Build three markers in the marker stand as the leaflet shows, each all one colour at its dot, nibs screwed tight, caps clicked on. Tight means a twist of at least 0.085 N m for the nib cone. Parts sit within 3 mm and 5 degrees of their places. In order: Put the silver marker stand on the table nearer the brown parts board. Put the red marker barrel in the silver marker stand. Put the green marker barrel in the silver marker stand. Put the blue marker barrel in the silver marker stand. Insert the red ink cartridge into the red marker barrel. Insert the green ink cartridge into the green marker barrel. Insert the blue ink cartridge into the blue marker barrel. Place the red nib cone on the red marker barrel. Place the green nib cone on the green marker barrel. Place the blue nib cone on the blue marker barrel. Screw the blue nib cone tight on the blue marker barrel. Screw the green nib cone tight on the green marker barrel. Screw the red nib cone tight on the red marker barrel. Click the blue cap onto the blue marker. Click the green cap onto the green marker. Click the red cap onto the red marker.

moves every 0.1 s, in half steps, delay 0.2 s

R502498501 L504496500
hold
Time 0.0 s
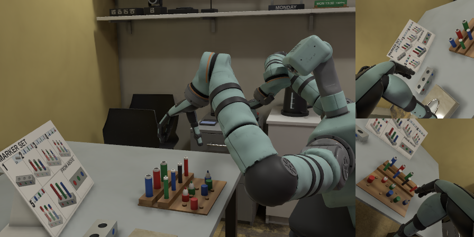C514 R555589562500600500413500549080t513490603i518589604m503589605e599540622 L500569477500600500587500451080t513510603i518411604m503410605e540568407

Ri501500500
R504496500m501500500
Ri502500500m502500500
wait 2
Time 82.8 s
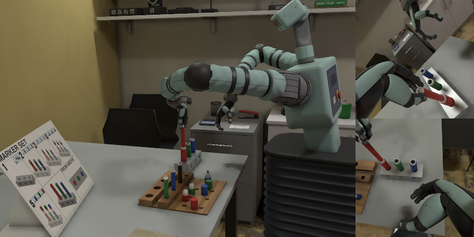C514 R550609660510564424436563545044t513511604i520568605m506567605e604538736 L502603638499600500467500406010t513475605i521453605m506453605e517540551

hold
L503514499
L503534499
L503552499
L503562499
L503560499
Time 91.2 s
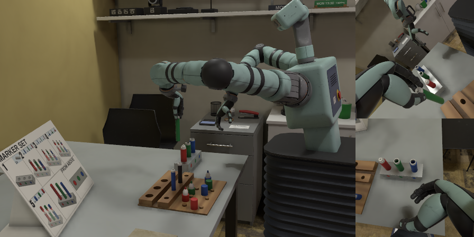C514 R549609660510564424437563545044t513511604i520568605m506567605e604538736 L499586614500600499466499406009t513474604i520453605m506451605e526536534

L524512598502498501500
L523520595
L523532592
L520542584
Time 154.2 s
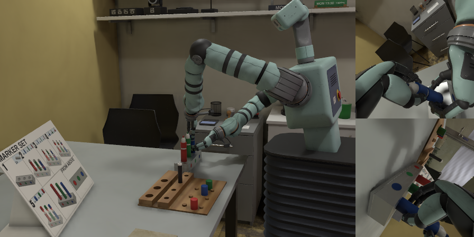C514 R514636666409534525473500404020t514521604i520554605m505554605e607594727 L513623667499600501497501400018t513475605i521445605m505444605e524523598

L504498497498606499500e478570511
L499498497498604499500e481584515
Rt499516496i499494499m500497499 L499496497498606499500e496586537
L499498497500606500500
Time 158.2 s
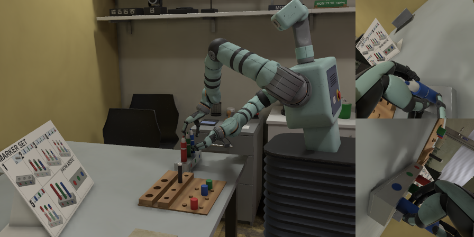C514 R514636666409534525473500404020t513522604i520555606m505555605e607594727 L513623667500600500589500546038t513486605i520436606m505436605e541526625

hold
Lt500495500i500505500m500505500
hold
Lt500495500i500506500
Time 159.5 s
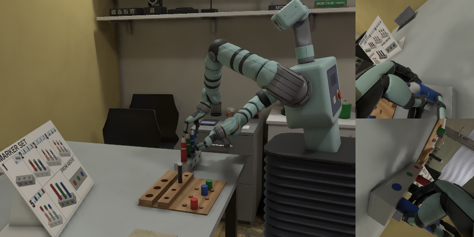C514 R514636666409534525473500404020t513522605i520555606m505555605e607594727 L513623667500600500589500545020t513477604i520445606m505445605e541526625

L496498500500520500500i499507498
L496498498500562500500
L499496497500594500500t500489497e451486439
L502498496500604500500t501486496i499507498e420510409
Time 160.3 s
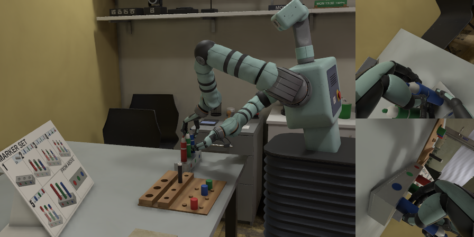C514 R514636666409534525473500404020t513522605i520555606m505555605e607594728 L512623667500600499585500447019t513477604i521446605m505446605e524527602

L501498498503608499500e491492470
L500498500503608499500
L500496500503606499500
L502496501503606499500e520502552
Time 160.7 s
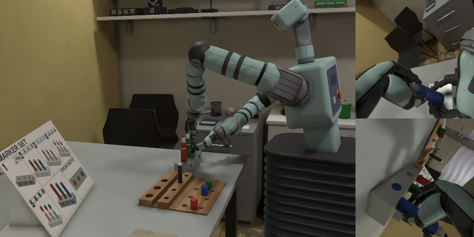C514 R514636666409534525473500404020t513522605i520555605m505555605e607594727 L512623667500600499519500402018t513477604i520446605m505446605e523524596

L502496501500606500500e500540530
L502498496498606499500e478570511
L500498496498606499500e477588505
L498496495497606501500e492590532
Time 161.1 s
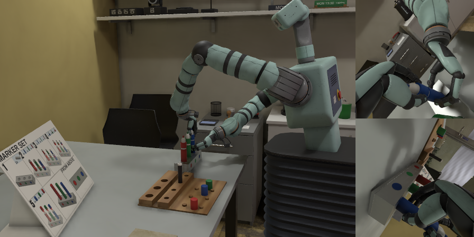C514 R514636666409534525473500404020t513522605i520554605m505554605e607594727 L513623668500600501450501414018t513477604i520446606m505446605e524526602

L500498496499606502500
L503500499499606502500e533582577
L502498501497606501500
L501498498497606501500e567588587
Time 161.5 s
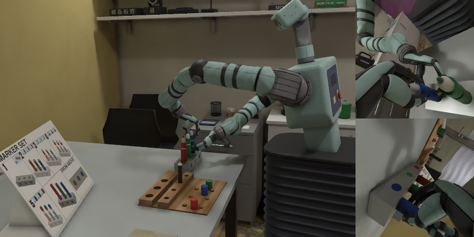C514 R514636666409534525473500404020t513522605i520554605m505555605e607594727 L512623667500600501401500488018t514477604i520446606m505446605e525547612

L505498498499584502500
L505498498499540502500t499486496
hold
hold
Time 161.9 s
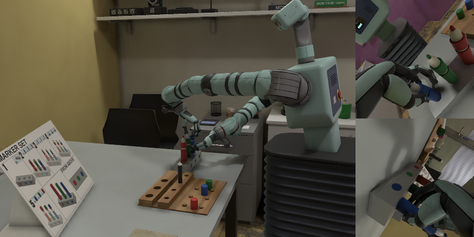C514 R514636666409534525473500404020t513522605i520555605m505555605e607594727 L512623667500600500411500545018t514477604i520445606m505446605e535559625

Lt499488497i499508498m500505498
L505496496t500496499i500503499m500502499
L505494496t501500500i500499500m500499500
Rt500515495i499492497m501495498 L503496495500494500500t500501500i500498500e497512494
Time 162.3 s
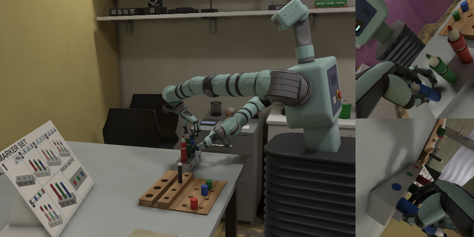C514 R514636666409534525473500404020t513522605i520555605m505555605e607594727 L512623667500600500411500545019t513477604i520445606m505446605e535560626

L501498494500456500500t500501500i499498500m500498500
L501500494500414500500t500502500i499498500m500497500
L503498495502398501500t500505500i499494500m500494500
L504494497502392501500t500508499i500491499m500491500
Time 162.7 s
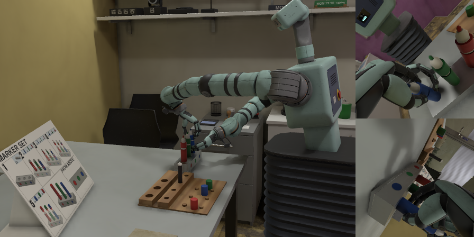C514 R514636666409534525473500404020t513522604i520555605m506555605e607594727 L512623667499600499401500514023t513479605i520442606m505443605e527557616

L504492497503392499500t499506500i500493500m500494501
L504494497503392499500i500497500
L504496497503392499500
L503496499503392499500i500501500
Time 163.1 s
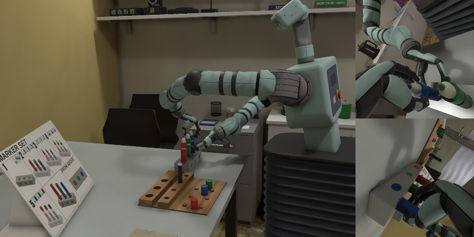C514 R514636666409534525473500404020t512522604i520554605m506556605e607594727 L512623667499600498422498437038t513486604i520435606m505436606e516550592

L504496500503394499500e510416490
L509498500503398499500
Rt502514496m499494498 L505496498503414499500
L499494497502432501500
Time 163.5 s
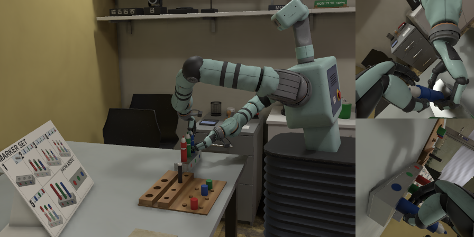C514 R514636666409534525473500404020t512522604i520554605m506556605e607594727 L513623667500600499492499400038t513486605i520435606m505436606e519531591

L497496496499440502500e562446582
L497496496501440503500e546470557
L496498495499436502500e539482549
L497498494499432502500e539488549
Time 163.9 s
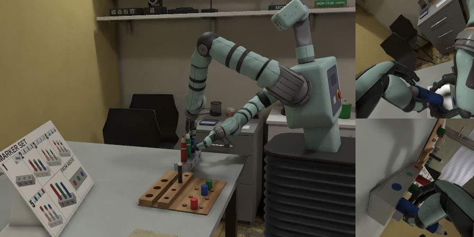C514 R514636666409534525473500404020t512522604i520554605m506556605e607594727 L513623668501600501540501408038t513486605i520435606m505436606e531517607

L500498496498426504500e544494553
L499498497496412503500e558498566
L499498497499400502500e551510562
L499498497499394502500e515528535
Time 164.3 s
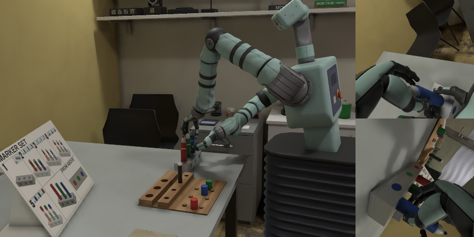C514 R514636666409534525473500404020t512522604i520554605m506556605e607594727 L512623667500600501584500446038t513486605i520435606m505436606e541515618

L503498495497392501500e486546517
L502500492498392499500e487554520
L501500494498408499500e497550526
L505498496497448501500
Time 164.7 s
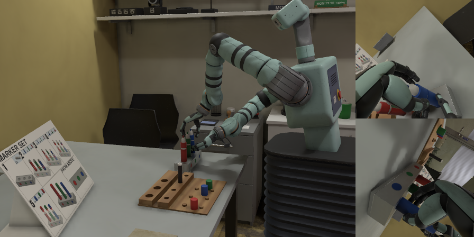C514 R514636666409534525473500404020t513522604i520554605m506556605e607594727 L512623667500600501597500525038t513486605i520435606m505436606e541523623

hold
hold
hold
Lt500496500i500505500m501505500
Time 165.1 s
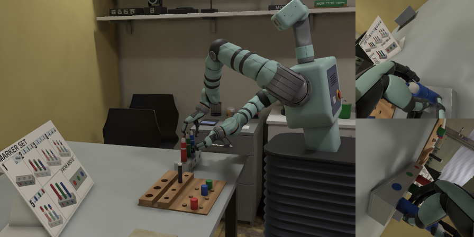C514 R514636666409534525473500404020t513522604i520554605m506556605e607594727 L512623667499600500589501546038t513486605i520435606m505436606e542526626

Lt500495500i500506500m501506500
L501498498t500495500i500506500m500506500
Lt500495500i500506500m500506500
Lt500495500i500506500m500506500
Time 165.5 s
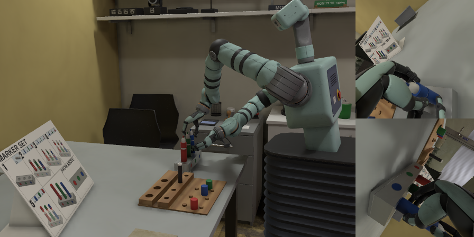C514 R514636666409534525473500404020t512522604i520554605m506556605e607594727 L512623667499600500589501546029t513482605i520441606m506441606e542526626

Lt500495500i500506500m500506500
Lt500495499i500506499m500501499
Lt500497499i500502499m500503498
Lt501491498i500504499m500505498
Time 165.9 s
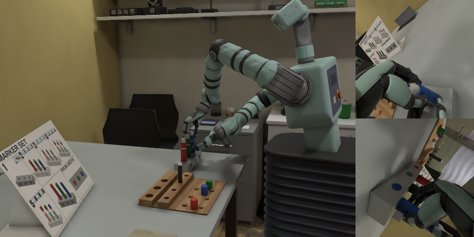C514 R514636666409534525473500404020t513522604i520554605m505555605e607594727 L512623667499600500589501546021t513479605i520446606m506445606e542526626

Lt501488497i499505498m500507497
Lm499507498
L497496496i499506498
L496496495500514500500
L498498495500554500500
L503498495500590500500e447490439
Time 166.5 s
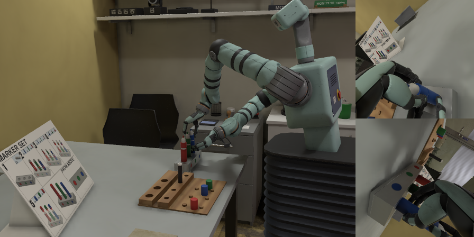C514 R514636666409534525473500404020t513522604i520554605m505556605e607594727 L511623667499600500590501544019t513478604i520447605m505446606e542526625

Rt503514497m500493498 L502498496499604497500t500486497m500506498e413512405
L499498497501606498500t499485495i499506498m500507497
L500498496503606499500t499484495m500508497
L502498496502606501500
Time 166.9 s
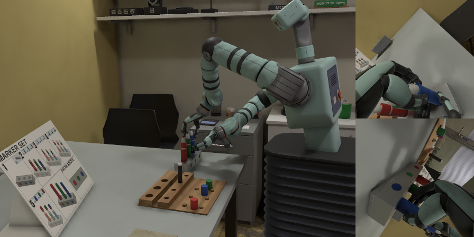C514 R514636666409534525473500404020t513523604i520555605m506556605e607594727 L512623667500600499598500479018t514478605i520448605m505446606e528525608

L502498496500606500500e469510431
L500498496501608498500
L499498497501608498500
L498498499503606499500e522480539
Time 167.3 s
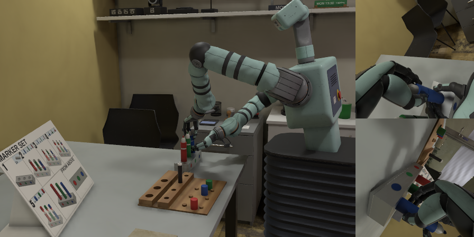C514 R514636666409534525473500404020t513523604i520555605m506556605e607594727 L512623667499600499552499414018t514477604i520448605m505446606e521526594

L500496500503606499500e515504547
Re498502499 L501496498498606499500e498534529
L501498498498606499500e484562516
L500498496497606501500t498485496e481580517
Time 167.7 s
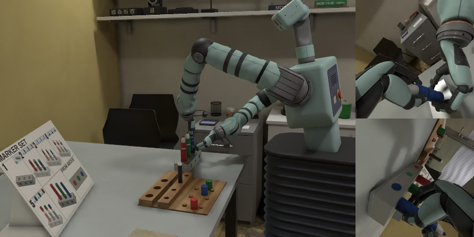C514 R514636666409534525473500404020t514522605i520554605m506555605e607594727 L512623667500600501472501404018t514477604i520448605m505446606e523527600

L498498495499606502500e493584533
L498498495499606502500e508584552
L502498496497606501500
L501498498497606501500
